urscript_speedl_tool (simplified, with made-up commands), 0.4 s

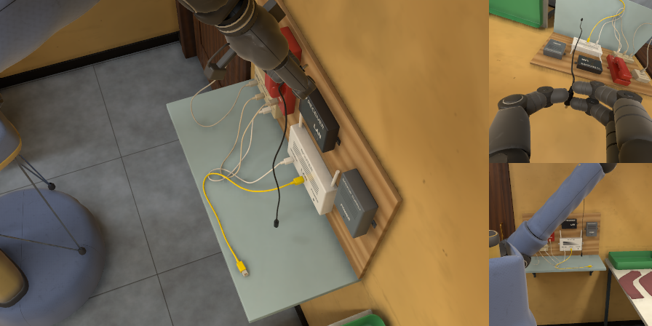R 75 651 568, 47 87 19, -52 10 85, 3, tips 0 -15 159, 15 12 159, -15 10 160. Base. Camera 1238, 0 85 53, 100 0 0

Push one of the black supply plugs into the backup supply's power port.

speedl(in_tool([-0.001, 0.009, 0.003, 0.01, 0.00, 0.01]), a=5)
rq_move(255)
set_thumb([0.000, 0.000, 0.000])
set_index([0.000, 0.000, 0.000])
set_middle([0.000, 0.000, 0.000])
set_base([0.000, 0.000, 0.000])
